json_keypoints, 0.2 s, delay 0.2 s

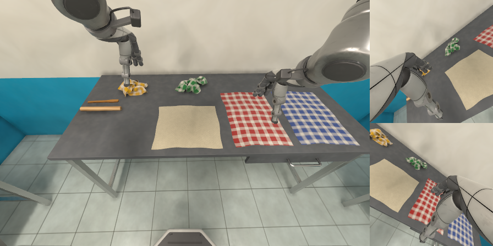R 484 -248 1141, 0 0 -100, 100 0 0, 104, tips 9 -10 133, 25 112 135, 7 113 135, -11 113 131. L 561 159 1211, 0 0 -100, -100 0 0, 104, tips 9 10 133, 25 -112 135, 6 -113 135, -11 -113 131. Base. Head 0 48. Camera 136 1 1446, 67 0 -75, 0 -100 0
{"right": {"points": [484.0, -248.0, 1261.3, 421.7, -248.1, 1141.5, 545.4, -248.0, 1141.1], "thumb": [8.8, -9.9, 133.1], "index": [24.9, 112.2, 134.9], "middle": [6.5, 112.7, 135.3], "ring": [-11.4, 113.1, 131.4]}, "left": {"points": [561.5, 158.9, 1331.3, 499.2, 158.7, 1211.5, 622.9, 158.8, 1211.1], "thumb": [8.8, 9.9, 133.1], "index": [24.9, -112.5, 134.8], "middle": [6.5, -112.6, 135.3], "ring": [-11.4, -113.2, 131.3]}, "base": [0.0, 0.0, 0.000], "head": [0.001, 0.837]}

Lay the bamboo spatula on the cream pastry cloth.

{"right": {"points": [483.3, -248.0, 1261.6, 421.3, -248.0, 1141.7, 545.0, -247.9, 1141.5]}, "left": {"points": [560.7, 158.9, 1331.6, 498.7, 158.8, 1211.7, 622.4, 159.0, 1211.5]}, "base": [30.4, 29.3, 0.000], "head": [-0.001, 0.837]}
